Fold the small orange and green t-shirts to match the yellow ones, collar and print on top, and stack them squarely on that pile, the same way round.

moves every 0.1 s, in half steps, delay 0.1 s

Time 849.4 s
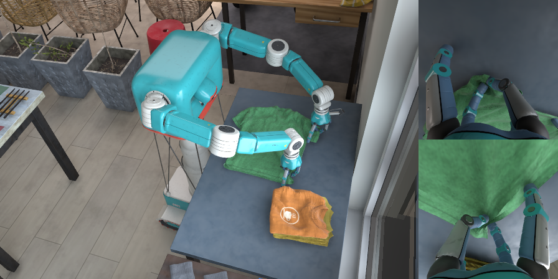C548 R544838496501600500585499448000t500492623i578500621m500505625r423500621e481754476 L586839556502600499569498427000t500503623i577500621m500490622r420500620e543768612

R494488500499500498500 L497478503499498498500
R494478502499500496500i498500501 L494468502499496496500
R493470505499498496500 L492460503499496496500r501500500
R492468503500498494500 L489458504499496496500
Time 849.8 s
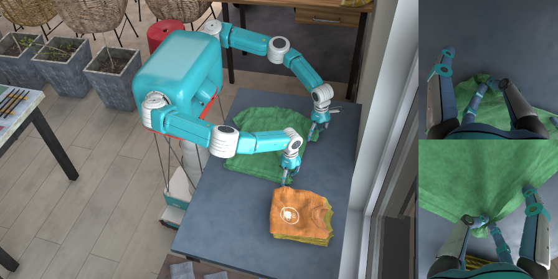C548 R543836496502600499585498448000t500492623i576500621m500505625r425500622e480752474 L585835556503600499570497428000t500503623i575500622m500490622r421500621e544765615

R491470503497496492500 L483456506498494494500r502500500
R487472505497496492500 L474456511497492492500r502500501
R486472507497496491500 L465458516497490492500r502500501
R482476509497496491500 L459460521495490493500
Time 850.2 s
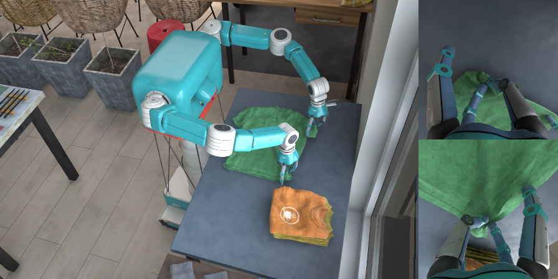C548 R541831497507600498586493450000t500492622i576500622m500506625r425500622e478747471 L582826557508600498573493432000t500503623i575500622m500490622r424500621e548759622

R481480507497494492500 L454470520495492493500
R481486507497494492500 L452480521495492493500
R482492509497496491500t500529475e492480494 L452490521495490493500m500539463
R481494507495496491500 L452494521495488493500
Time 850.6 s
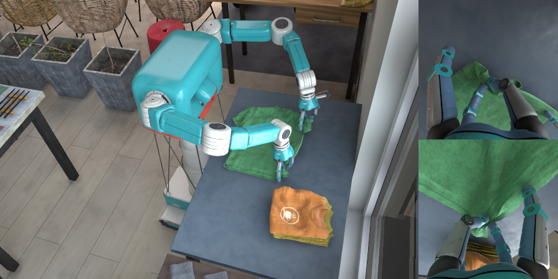C548 R538827498513599496588486454000t500493622i576500622m500506625r425500622e475742468 L573820561514599495576486437000t500503623i575500622m500490622r424500622e550753632

R484494508495496491500 L451496524495488491500
R484494508497496491500 L450498522495490491500
R481496507497496491500 L449498522495490493500
R481498507497496491500 L450498522495490493500
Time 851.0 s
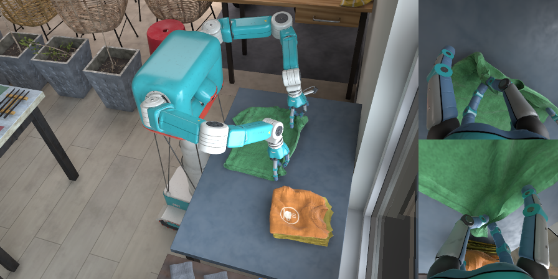C548 R535826500520598493588479457000t500493622i576500622m500506625r425500622e473739467 L563820565521597493580479444000t500503623i575500622m500491622r424500622e551750639

R483500506497498491500 L453500523495488493500
R484500508495498491500 L455504522495488493500
R484506508495498491500 L458512519493488492500
R484510508497498491500 L460520518493490492500
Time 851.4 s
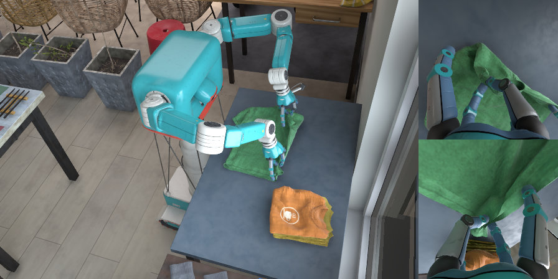C548 R531826501527596491587472459000t500493622i576500622m500506625r425500622e471737465 L554820570527596491583472452000t500503623i575500622m500491622r424500622e551750643

R485512505497498492500 L465522515494490494500
R487512505497498492500e503502503 L472522512495492493500
R491510503e503500503 L478518510496494495500
R493506505499500496500e503504501 L484512508497496497500
